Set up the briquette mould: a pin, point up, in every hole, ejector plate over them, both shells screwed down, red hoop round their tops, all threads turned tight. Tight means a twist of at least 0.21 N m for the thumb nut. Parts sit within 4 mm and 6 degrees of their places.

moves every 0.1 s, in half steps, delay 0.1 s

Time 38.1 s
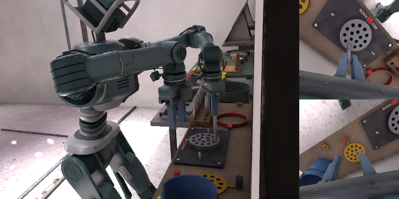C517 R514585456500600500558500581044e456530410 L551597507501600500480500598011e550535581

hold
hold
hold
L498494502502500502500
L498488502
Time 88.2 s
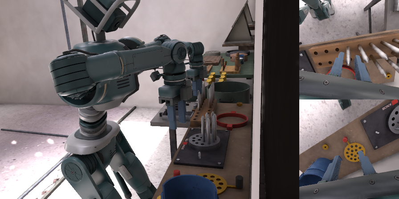C517 R514585456500600500558500581044e456530410 L550604593500600501566499575020e513550658

hold
hold
hold
hold
L502484500
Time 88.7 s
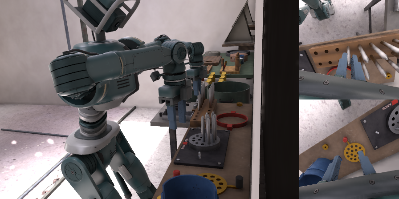C517 R514585456500600500558500581044e456530410 L549604593500600501566500575011e513550658

L502466500
L500450500500498500500
L500442494
L502450464500504500500e535474475
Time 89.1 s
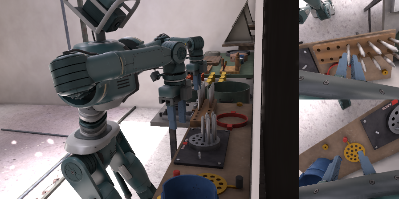C517 R514585456500600500558500581044e456530410 L550596593500600500565500576011e514549658

L505466432500508500500e558464458
L508484412500508500500e572472443
L506500400500510500500e577474429
L502506398500512500500
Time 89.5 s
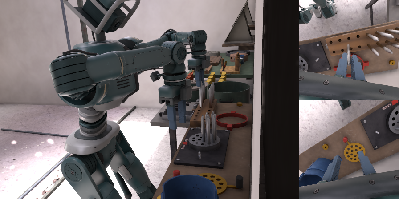C517 R514585456500600500559500581044e456530410 L551590575500600501570499572011e529542645

L498506398498512500500
L494506400498512500500
L490504400498512500500
L484504401498512500500e544488406
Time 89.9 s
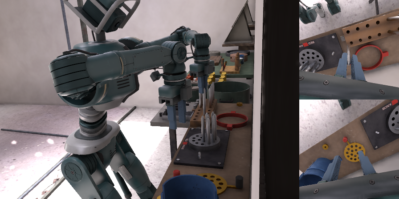C517 R514585456500600500558500581044e456530410 L550591555500600501576499566011e540539631

L478506399498512500500e536484406
L476506401498512498500
L476506403500512498500
L476508407500508500500
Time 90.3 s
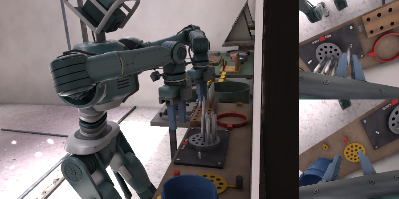C517 R514585456500600500558500581044e456530410 L545593530500600501582499557011e550536604

L476512413
L481510437498502500500
L486506461
L493502482
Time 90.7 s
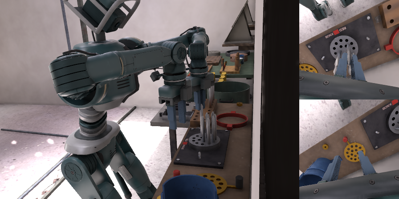C517 R514585456500600500558500581044e456530410 L541595517500600501583499556011e551537591

hold
hold
hold
L500502500
L502504500
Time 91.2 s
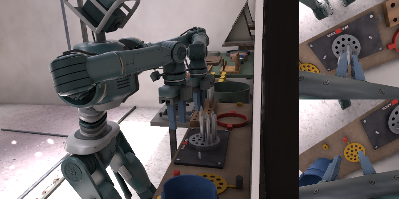C517 R514585456500600500558500581044e456530410 L540595515500600501583499556011e551537589

L502506500
L500508500
L500510500
L500510500
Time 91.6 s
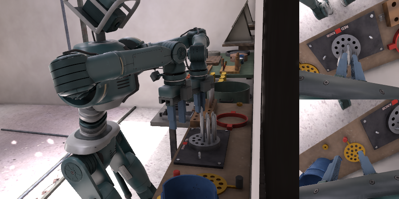C517 R514585456500600500558500581044e456530410 L540597515500600501583500556011e551538589

L500510502
L500512500
L500512500
L500510500
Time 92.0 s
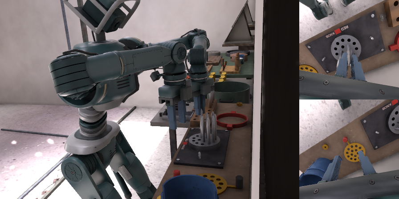C517 R514585456500600500559500581044e456530410 L540600515500600501583499556011e551540589

L500510500
L500510500
L500508500
L500506500
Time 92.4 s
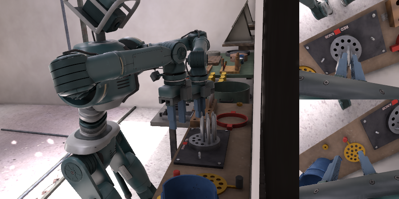C517 R514585456500600500558500581044e456530410 L540602515500600501583500556011e552541589

L500504500500500500510
L500502500500500500504
hold
hold
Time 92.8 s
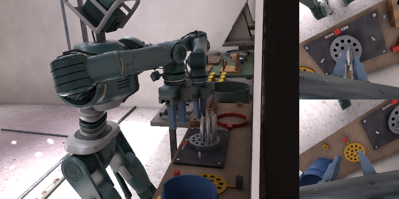C517 R514585456500600500558500581044e456530410 L540603515500600501583500556015e552541589

hold
hold
L500484500e498486500
L500468500e496474502
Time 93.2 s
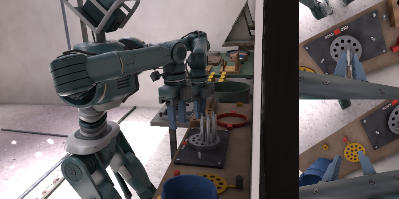C517 R514585456500600500558500581044e456530410 L540602515500600501583500556015e552541589

L500454500e496476504
L502448506500498500511e496478510
L512458538500496500500e496480538
L521476571500492500500
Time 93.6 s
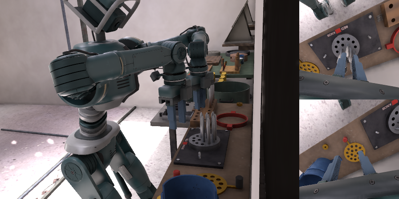C517 R514585456500600500558500581044e456530410 L541592517500600500582499557020e551536590

L526492591500488500500
L528498597500484500500
L528502599502484500500
L526502597502484500500
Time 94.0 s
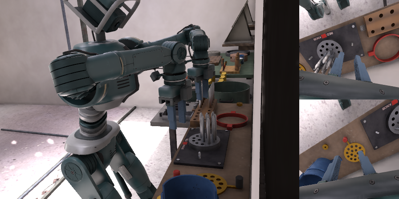C517 R514585456500600500558500581044e456530410 L547590539500600500575500566026e547536614

L528502599502484500500e464510594
L528502599500484500500e456508590
L528500599500484500500e451512584
L528500599502484502500e451516574
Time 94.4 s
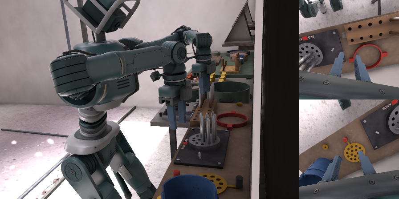C517 R514585456500600500558500581044e456530410 L553591559500600500568500574026e541538630

L526502599502484500500e447518570
L528502599502484500500e445518564
L526502599502484500500
L526504597502484500500
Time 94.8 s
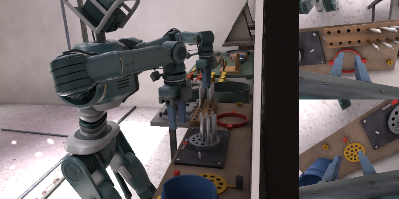C517 R514585456500600500558500581044e456530410 L560591583500600500557500582026e525543649

L526518587502486500500
L521534571500490500500
L512546542
L503548514
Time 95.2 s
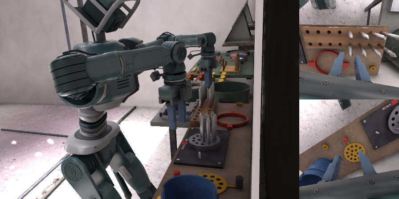C517 R514585456500600500558500581044e456530410 L564596598500600500550500586026e518547656

L500540500
L500528498
hold
L500502500
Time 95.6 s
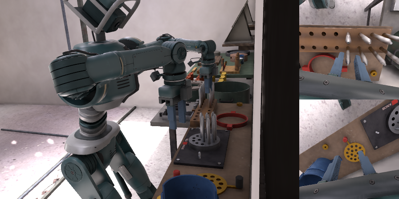C517 R514585456500600500559500581044e456530410 L564604599500600500550500586026e517549656

L500500500500500500474
hold
hold
hold
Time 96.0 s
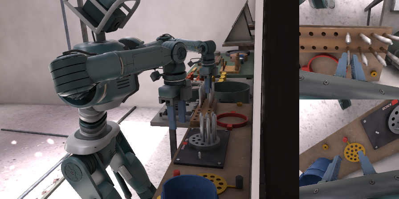C517 R514585456500600500558500581044e456530410 L564604599500600500550500586011e517549656

hold
hold
L500484500
L500466500
L502450498
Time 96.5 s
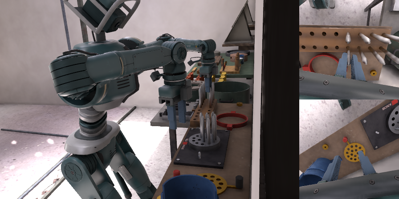C517 R514585456500600500558500581044e456530410 L564601599500600500550500586011e516549656

L500442494
L494450464502504500500
L487468432500510500500e541476468
L484486409500516500500e552472456
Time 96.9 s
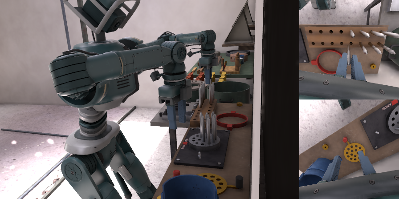C517 R514585456500600500559500581044e456530410 L562590591500600501554499584011e522545652

L482500401500518500500e558480448
L482506399498520500500e558480440
L482506399498520500500
L480504397498520500500
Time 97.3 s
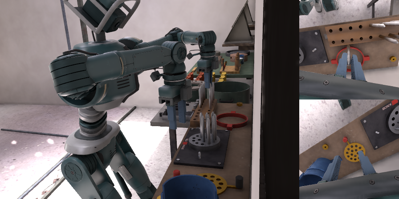C517 R514585456500600500558500581044e456530410 L558591569500600501566499576011e535540639

L480504397498520500500
L482504399500520500500
L482506399500520500500
L482506399498518500500e534488408
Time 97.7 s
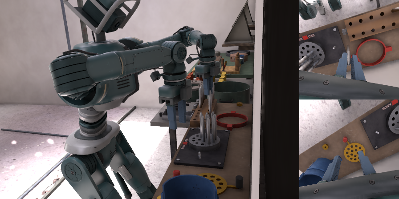C517 R514585456500600500558500581044e456530410 L554592546500600501577499564011e546538620

L480506401498518500500
L478508403500514500500
L476510411498508500500
L479510435
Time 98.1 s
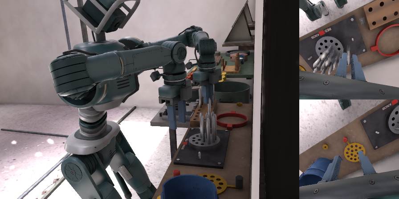C517 R514585456500600500558500581044e456530410 L550594527500600501582500557011e550537604

L486508461
L495504482
hold
hold
